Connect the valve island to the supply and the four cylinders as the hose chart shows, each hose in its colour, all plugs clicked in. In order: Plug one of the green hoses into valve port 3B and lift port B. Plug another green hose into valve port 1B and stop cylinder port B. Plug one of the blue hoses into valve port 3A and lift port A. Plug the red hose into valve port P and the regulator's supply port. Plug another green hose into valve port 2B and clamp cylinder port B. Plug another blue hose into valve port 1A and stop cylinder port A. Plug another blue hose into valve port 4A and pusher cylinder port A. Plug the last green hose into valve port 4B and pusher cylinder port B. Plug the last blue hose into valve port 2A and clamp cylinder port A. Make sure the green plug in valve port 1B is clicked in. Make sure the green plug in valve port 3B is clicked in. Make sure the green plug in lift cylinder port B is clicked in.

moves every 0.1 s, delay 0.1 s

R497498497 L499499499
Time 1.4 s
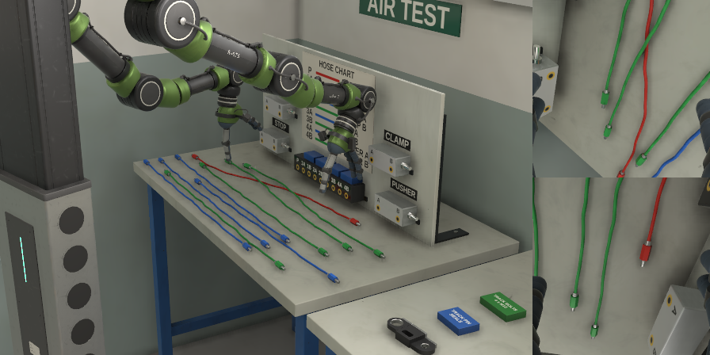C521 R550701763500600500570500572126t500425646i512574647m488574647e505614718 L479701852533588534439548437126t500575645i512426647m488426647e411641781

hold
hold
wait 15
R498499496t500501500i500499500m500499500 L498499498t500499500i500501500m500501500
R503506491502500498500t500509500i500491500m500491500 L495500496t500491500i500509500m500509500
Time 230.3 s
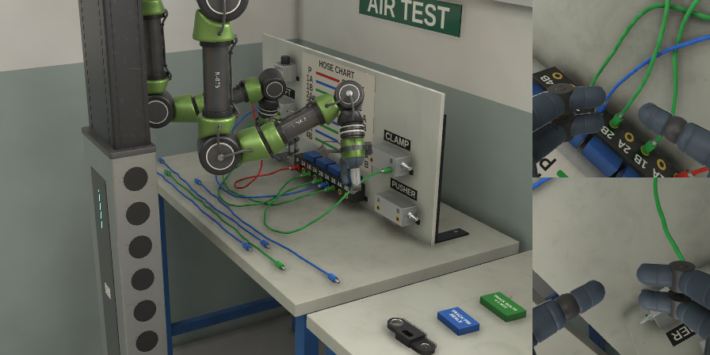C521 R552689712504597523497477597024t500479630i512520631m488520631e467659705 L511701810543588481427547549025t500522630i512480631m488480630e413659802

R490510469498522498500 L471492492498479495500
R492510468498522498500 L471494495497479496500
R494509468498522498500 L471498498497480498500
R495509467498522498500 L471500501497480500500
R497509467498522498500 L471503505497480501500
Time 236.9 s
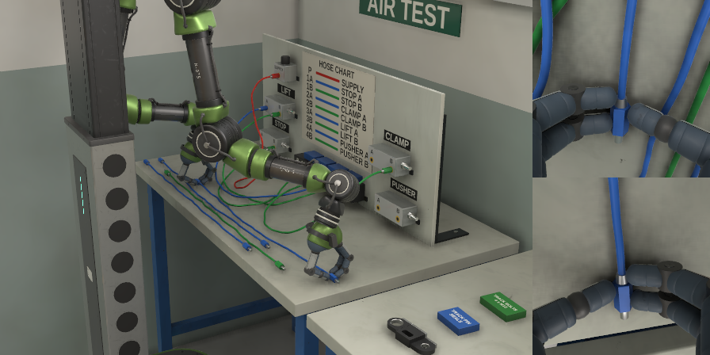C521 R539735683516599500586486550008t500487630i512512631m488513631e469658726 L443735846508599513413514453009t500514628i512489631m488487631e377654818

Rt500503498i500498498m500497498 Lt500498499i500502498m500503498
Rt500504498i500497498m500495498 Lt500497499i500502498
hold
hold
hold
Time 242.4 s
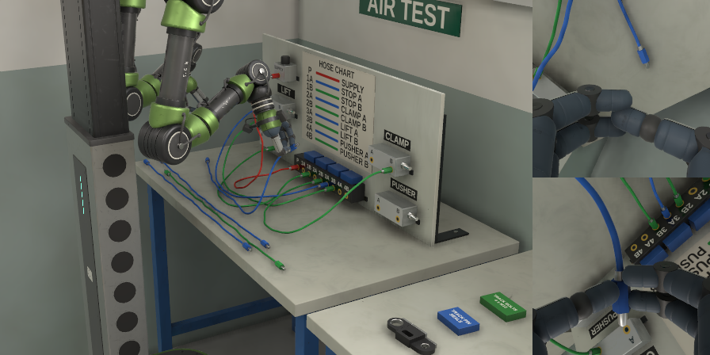C521 R515682773547582532508460591004t500490628i512509630m488512631e438654708 L440690893536593510414529542000t500502626i512499629m488498629e392656809

Rt500514490i500488493m500485490 Lt500502502i500499501m500499501
Lt500504503i500497502m500497502
Rt500515489m500484489 Lm500498501
Lt500502501
Lt500501500i500499500
hold
Lm500501500
L500502500m500501500
L501507501499497501500t500505501i500495500m500495500
L503515503498493502500t500512502i500488501m500487501
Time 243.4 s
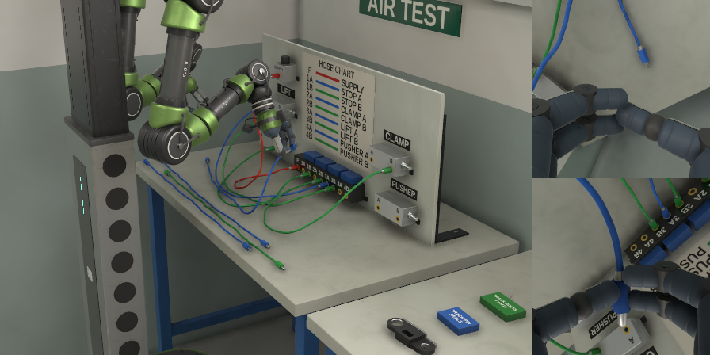C521 R515682773547582532508460591004t500490628i512509630m488512631e438654708 L440690893536593510414529542000t500505628i512496631m488496630e392656809

L505523505497488504500t500515501i500486500m500484500
L507529506496484505500t500511501i500488500
L508531507496481506500t500506500
L508532507496480506500
L507531507496480506500
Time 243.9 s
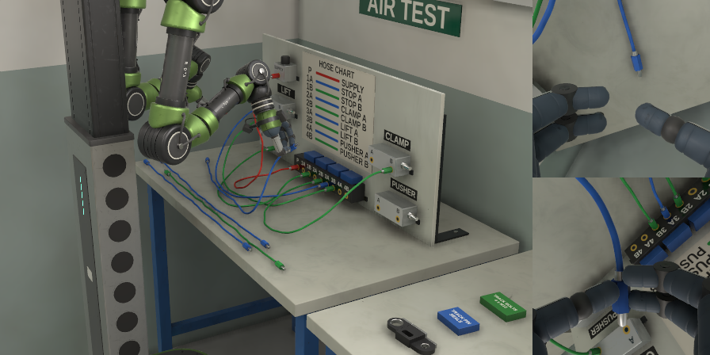C521 R515682773547582532508460591004t500490628i512509630m488512631e438654708 L443701895527596512405524521022t500520629i512481631m488481630e396658816

L507531506496480506500
Ri500487493m500483488 L507529506496482505500
L506526505496486504500
L504519504497491503500
L503512502499494502500
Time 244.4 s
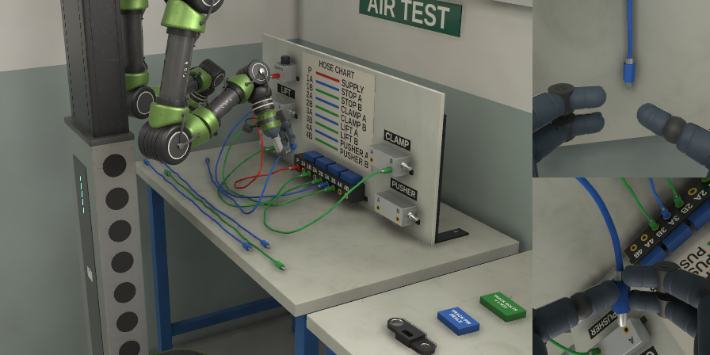C521 R515682773547582532508460591004t500490628i512509630m488512631e438654708 L446714898516598512402517495023t500521629i512480631m488480630e401659825

hold
L500501500500499500500
hold
hold
L499500499
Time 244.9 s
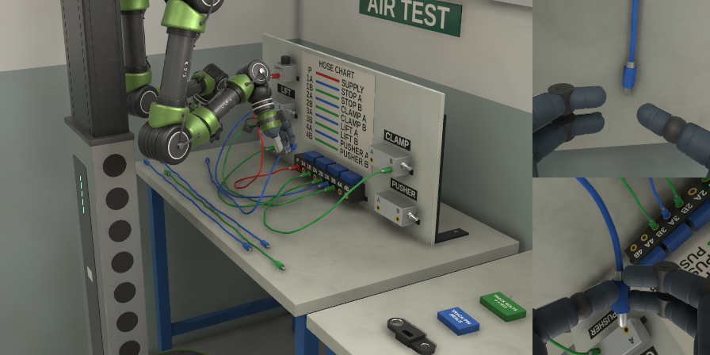C521 R515682773547582532508460591004t500490628i512509630m488512631e438654708 L446717898515598512402516491023t500521629i512480631m488480630e402659826

hold
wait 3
L500519499499500501500
L500537499498499501500
R499500499 L500543499498499501500
L500536499
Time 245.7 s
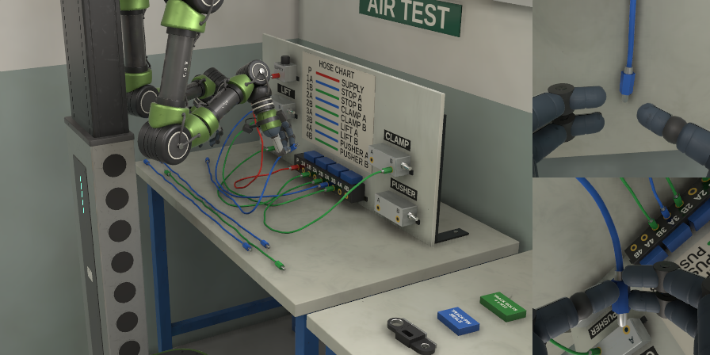C521 R515682773547582532508460591004t500490628i512509630m488512631e438654708 L446724898514599510402515490023t500521629i512480631m488480630e403659827

L500526499499500501500
L499519499
L499513500
L499509499
Rt500515491m500483487 L499505500
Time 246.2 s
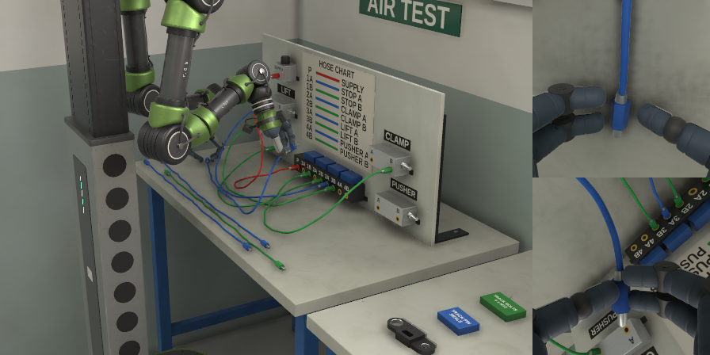C521 R515682773547582532508460591004t500490628i512509630m488512631e437654708 L446735898512599509401513490023t500521629i512480631m488480630e405659829

hold
Lt500501501
Lt500502502
hold
L500502499t500498502i500504500m500504500
Lt500497501i500505500m500505500
Lt500497501i500505500
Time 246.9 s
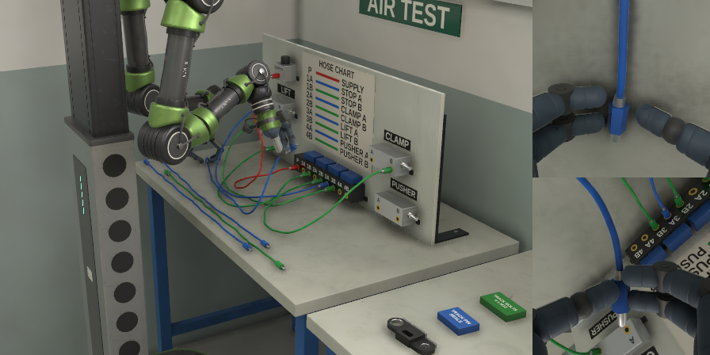C521 R515682773547582532508460591004t500490628i512509630m488511631e437654708 L446735898512599509401513490020t500519628i512482631m488481630e405659829

Lt500496501i500505500m500505500
Lt500497501i500505500m500505500
Lt500497501i500505500m500505500
Lt500502501i500505500m500499500
Lt500501501i500501500m500501500
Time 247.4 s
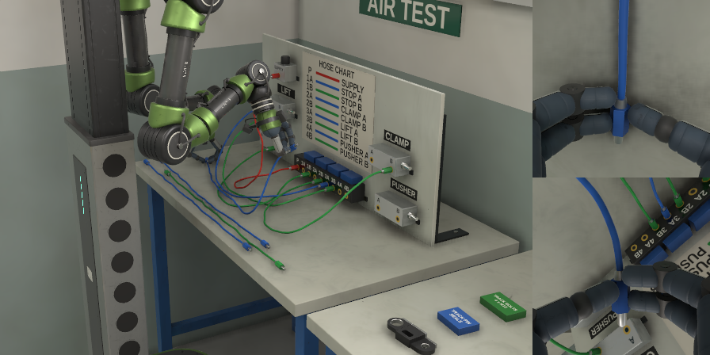C521 R515682773547582532508460591004t500490628i512509630m488511631e437654708 L446735898512599509401513490009t500514628i512488631m488487631e405659829

Lt500497499i500503498m500503498
hold
hold
Lm500503499
hold
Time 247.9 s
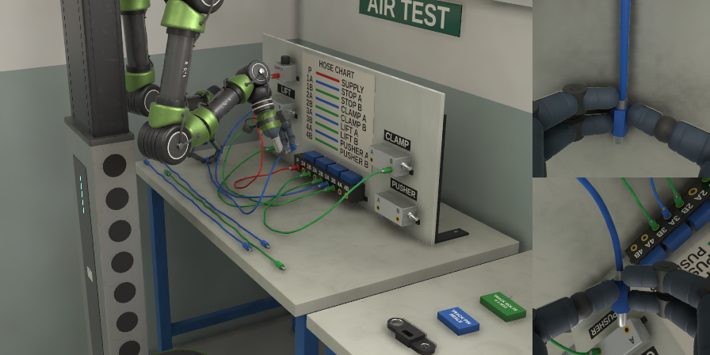C521 R515682773547582532508460591004t500490628i512509630m488511631e437654708 L446735898512599509401513490008t500513628i512489631m488487630e405659829

L499499499
L499496499
L499495500
L499494500
Rt500515490i500488493m500482486 L499494499
L499493499
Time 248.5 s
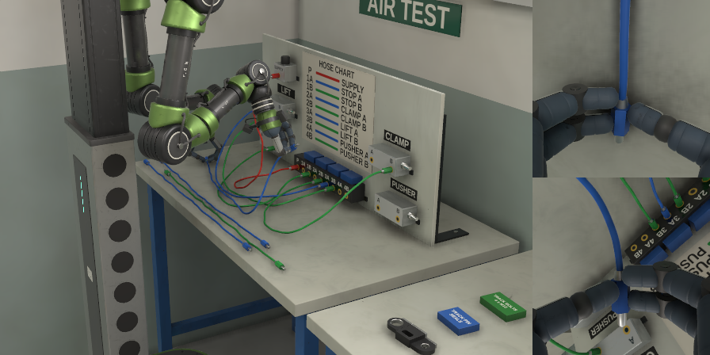C521 R515682773547582532508460591004t500490628i512509630m488511631e437654708 L446734898512599509401513490008t500514629i512489630m488488630e404659828

hold
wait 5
L500499500
hold
hold
hold
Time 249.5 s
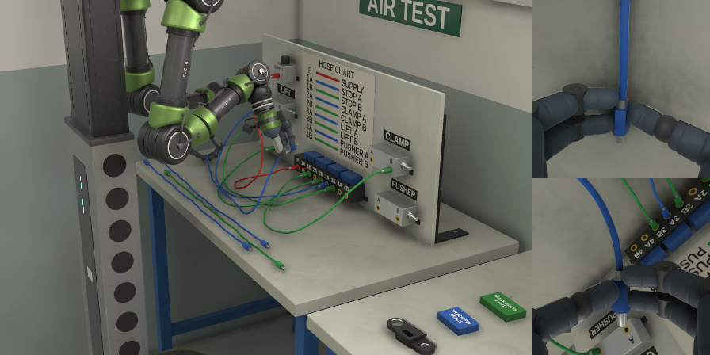C521 R515682773547582532508460591004t500490628i512509630m488511631e437654708 L446732898513599509401513490008t500514629i512489630m488488630e404659828

L499503500500499502500i500502499
L499505500500498503500t500500499i500499499m500500499
L499506500500498504500t500504500i500495500m500496500
L499505499500498503500t500507501i500491500m500493500
Lt500507501
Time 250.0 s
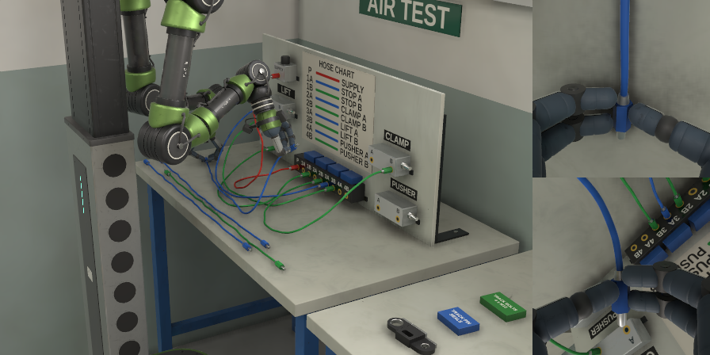C521 R515682773547582532508460591004t500490628i512509630m488511631e437654708 L446735898508599509401509488014t500517629i512486630m488485630e406659830

hold
hold
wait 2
L498500501500498500500t500495500i500505500m500505500
L497500502500496500500
Lt500495500i500505500
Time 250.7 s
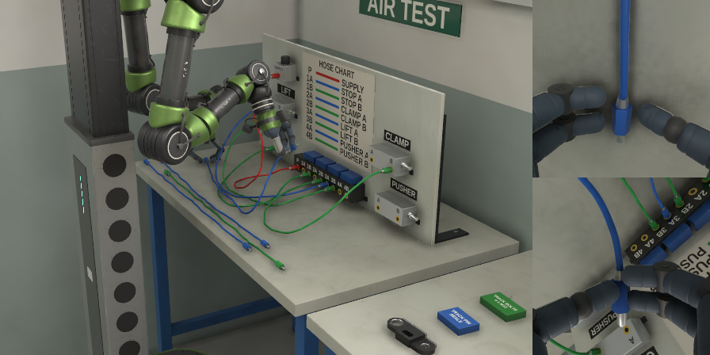C521 R515682773547582532508460591004t500490628i512509630m488511631e437654708 L446735899508599509401509486020t500519629i512482631m488482630e406659831

Lt500495500i500505500m500505500
Lt500495500i500505500m500505500
Lt500495500i500505500m500505500
Lt500500499i500505500m500499500
Lt500499500i500501500m500501500
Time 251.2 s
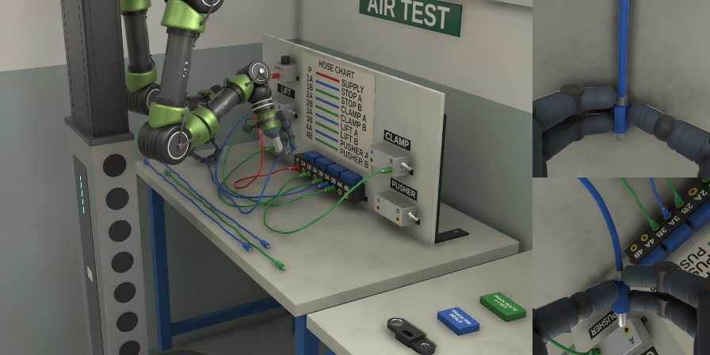C521 R515682773547582532508460591004t500490628i512509630m488511631e437654708 L445735899507599509402509484008t500513630i512489631m488488631e406659831

Lt500492495i500505497m500506497
Lt500493497i500503498m500505498
Rt500515491m500482485 Lt500495497i500502498m500504498
Li500503498
Lt500495498m500505498
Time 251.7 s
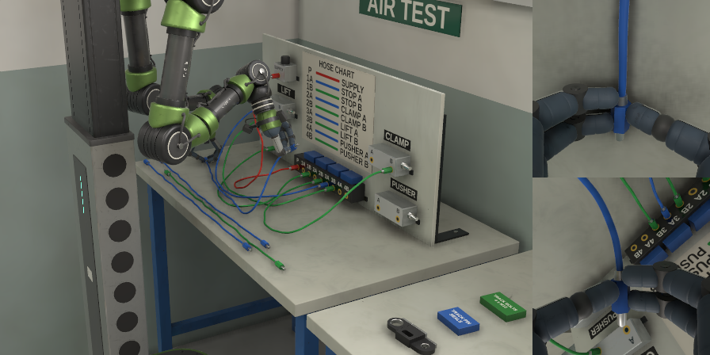C521 R515682773547582532508460591004t500490628i512509630m488511631e437654708 L445735899507599509402509484006t500512629i512489631m488488631e406659831

R500500499 Lt500495497i500504498
R502506500500501501500
R505513502500503502500 Lt500493496i500505497m500506497
R509525502499506505500
R513535501498509507500
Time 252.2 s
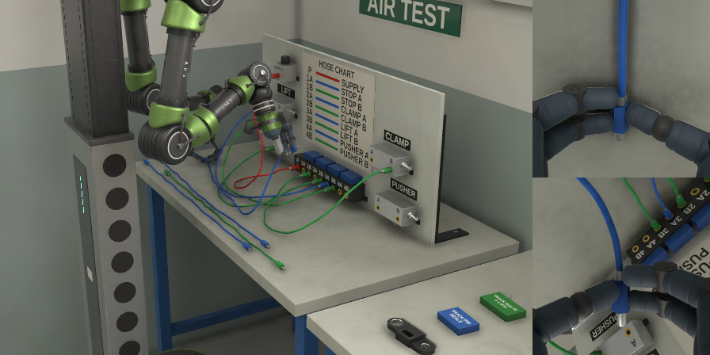C521 R516685773546583531510461591004t500490628i512509630m488511631e438655710 L445735899507599509402509484006t500512629i512489630m488488631e406659831

R514542498498511509500 Lt500493496i500506497m500507496
R514544496498512510500
R514544493499513511500 Lt500492495i500507497m500508496
R513543491499513511500
R512542489498513511500 Lt500491494i500507496m500509495
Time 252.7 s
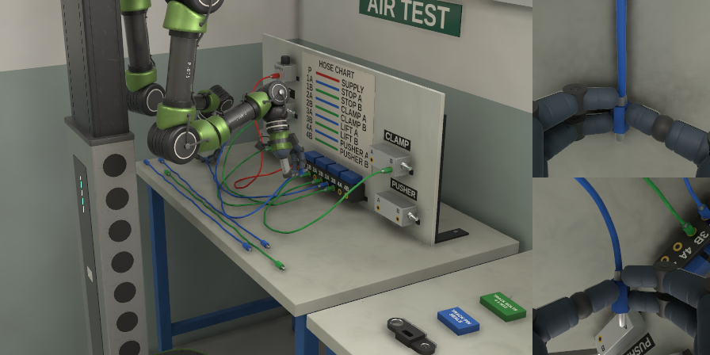C521 R523703772538590521531466589004t500489629i512509630m488511631e443657719 L445735899507599509402509484005t500511628i512489630m488488631e406659831

R512542488497513511500
R512543486497513512500 Lt500490494i500508495
R513543486496512512500
R512540487495510512500 Lt500490494i500509495m500510494
R510535488495507511500
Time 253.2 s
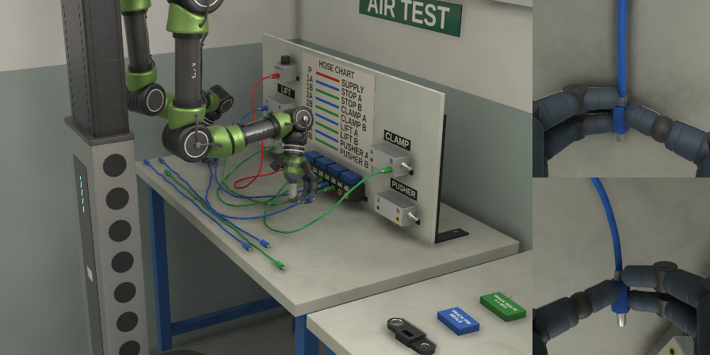C521 R528722766525596511552477582004t500489629i512509630m488511631e453659728 L445735899507599509402509484004t500510627i512490630m488488631e406659831

R508528491495504510500 Lt500489493i500510494m500511493
R505521494496501508500
R503513496497500505500
R501507497498500503500 Lt500488493i500511494m500512493
R500503498
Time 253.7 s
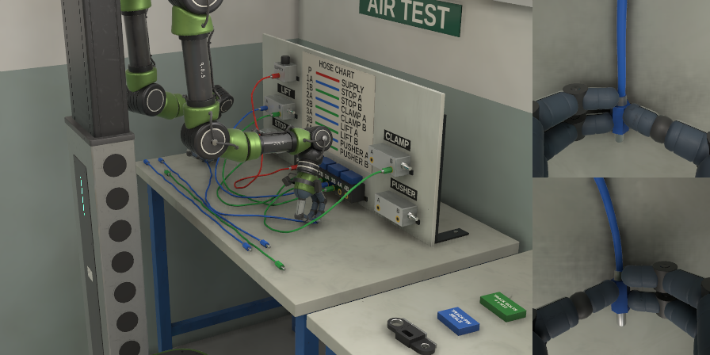C521 R531733763513599504558489581004t500489629i512509630m488511631e461659733 L445735899507599509402509484004t500510627i512490630m488488631e406659831

Lt500487492i500512493m500513492
hold
hold
Ri500489494m500482484 Lt500487491i500513492m500515491
Rt500510494i500493496m500487490
R500500500t500502499i500498499m500497498 Lt500486490i500514491
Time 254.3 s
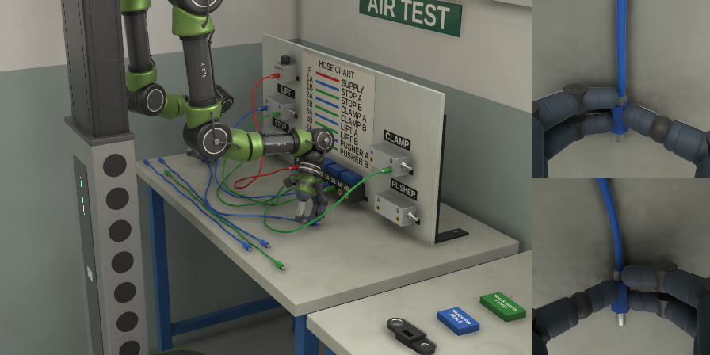C521 R531734763512599503558490581004t500489629i512509630m488511631e461659734 L445735899507599509402509484003t500509626i512489630m488488631e406659831

R500500500499500500500t500499500i500501500m500501500
Rt500497500i500503500m500503500
R499501499t500496500i500504500m500504500
R499502499t500491501i500510501m500508500
R499502499
